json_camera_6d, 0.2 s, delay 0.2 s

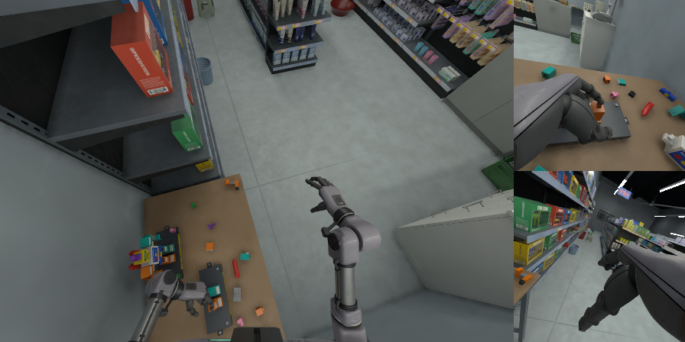R 213 96 668, -29 8 95, -8 -100 6, 96, tips 15 -12 123, 26 105 124, 5 106 125, -16 106 122, -40 102 103. L -221 578 712, 23 93 29, -91 31 -26, 29, tips 15 -17 125, 23 -77 126, 5 -44 74, -11 -40 66, -27 -38 60. Base. Head 0 66. Camera 979, 0 -41 -91
{"right": {"position": [0.213, 0.096, 0.668], "rotation": [-0.954, 0.054, -0.296, -0.076, -0.995, 0.063], "gripper": 0.096, "thumb": [0.015, -0.012, 0.123], "index": [0.026, 0.105, 0.124], "middle": [0.005, 0.106, 0.125], "ring": [-0.016, 0.106, 0.122], "little": [-0.040, 0.102, 0.103]}, "left": {"position": [-0.221, 0.578, 0.712], "rotation": [0.330, 0.209, -0.920, -0.915, 0.310, -0.258], "gripper": 0.029, "thumb": [0.015, -0.017, 0.125], "index": [0.023, -0.077, 0.126], "middle": [0.005, -0.044, 0.074], "ring": [-0.011, -0.040, 0.066], "little": [-0.027, -0.038, 0.060]}, "base": [0.000, 0.000, 0.000], "head": [0.001, 1.153]}

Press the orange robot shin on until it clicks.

{"right": {"position": [0.214, 0.096, 0.668], "rotation": [-0.954, 0.054, -0.296, -0.076, -0.995, 0.063], "gripper": 0.096, "thumb": [0.015, -0.012, 0.123], "index": [0.026, 0.105, 0.124], "middle": [0.005, 0.106, 0.125], "ring": [-0.016, 0.106, 0.122], "little": [-0.040, 0.102, 0.103]}, "left": {"position": [-0.223, 0.576, 0.705], "rotation": [0.358, 0.211, -0.910, -0.908, 0.307, -0.286], "gripper": 0.030, "thumb": [0.015, -0.017, 0.125], "index": [0.024, -0.079, 0.126], "middle": [0.005, -0.044, 0.074], "ring": [-0.012, -0.040, 0.066], "little": [-0.027, -0.038, 0.060]}, "base": [0.000, 0.000, 0.000], "head": [0.001, 1.153]}
